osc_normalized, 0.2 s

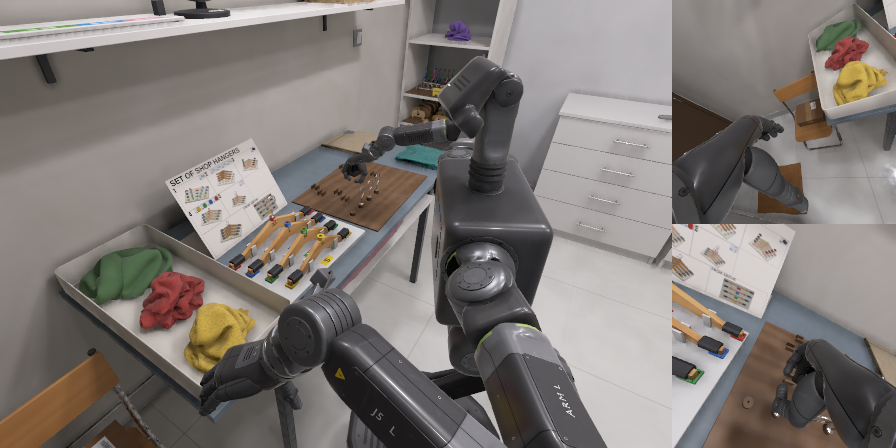R 345 -594 135, 9 17 -98, 88 -47 0, 6, tips 18 32 107, 18 63 108, 6 43 74, -10 40 66, -22 39 59. L 354 381 294, 0 0 -100, -100 0 0, 96, tips 15 12 123, 21 -106 124, 4 -106 125, -13 -107 122, -28 -104 102. Base. Camera 186 653 806, 15 -81 -57, -98 -18 0

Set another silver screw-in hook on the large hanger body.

[-0.119, -0.123, -0.041, 0.022, -0.010, 0.077, 0.87, 0.000, 0.000, 0.000, 0.000, 0.000, 0.000, 0.000, 0.000, 0.000, 0.000, 0.000, 0.000, 0.000, 0.000, 0.000, 0.000, 0.000, 0.000, 0.000, 0.000, 0.000, -1.00, 0.000, 0.000, 0.000, 0.000, 0.000, 0.000, 0.000, 0.000, 0.000, 0.000, 0.000, 0.000, 0.000, 0.000, 0.000, 0.000, 0.000, 0.000]
